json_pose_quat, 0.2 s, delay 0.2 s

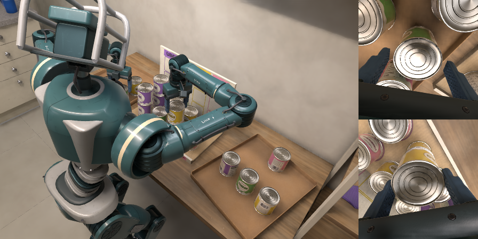R 388 -43 184, 0 -1 -100, -93 37 -1, 73. L 379 320 92, -1 0 -100, 44 -90 0, 87. Base. Camera -258 -561 914, 57 44 -70, 66 -75 7
{"right": {"position": [0.388, -0.043, 0.184], "rotation": [0.003, 0.561, -0.828, 0.006], "gripper": 0.073}, "left": {"position": [0.379, 0.320, 0.092], "rotation": [0.001, -0.974, -0.226, 0.005], "gripper": 0.087}, "base": [0.000, 0.000, 0.000]}

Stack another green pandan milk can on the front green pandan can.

{"right": {"position": [0.387, -0.043, 0.169], "rotation": [0.003, 0.562, -0.827, 0.007], "gripper": 0.063}, "left": {"position": [0.379, 0.320, 0.077], "rotation": [0.000, -0.974, -0.226, 0.003], "gripper": 0.048}}
